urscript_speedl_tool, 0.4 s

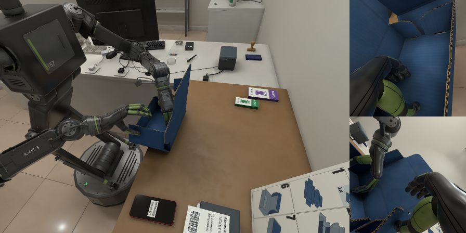R -143 461 418, 77 64 2, 51 -63 59, 63, tips 15 7 124, 21 84 125, 4 85 125, -13 85 121, -27 87 109. L -74 592 560, -3 100 -1, -34 0 94, 55, tips 15 -11 124, 21 -80 125, 4 -81 124, -13 -83 122, -27 -85 109. Base. Camera 609, -4 72 69, 100 6 0

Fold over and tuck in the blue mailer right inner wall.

speedl(in_tool([-0.135, -0.154, -0.028, 0.00, 0.00, 0.00]), a=5) # right
rq_move(93) # right
set_thumb([0.000, 0.003, 0.000]) # right
set_index([0.000, 0.000, 0.000]) # right
set_middle([0.000, 0.000, 0.000]) # right
set_ring([0.000, 0.000, 0.000]) # right
set_little([0.000, 0.000, 0.000]) # right
speedl(in_tool([0.000, 0.000, 0.000, 0.00, 0.00, 0.00]), a=5) # left
rq_move(111) # left
set_thumb([0.000, 0.000, 0.000]) # left
set_index([0.000, 0.000, 0.000]) # left
set_middle([0.000, 0.000, 0.000]) # left
set_ring([0.000, 0.000, 0.000]) # left
set_little([0.000, 0.000, 0.000]) # left
set_base([0.000, 0.000, 0.000])
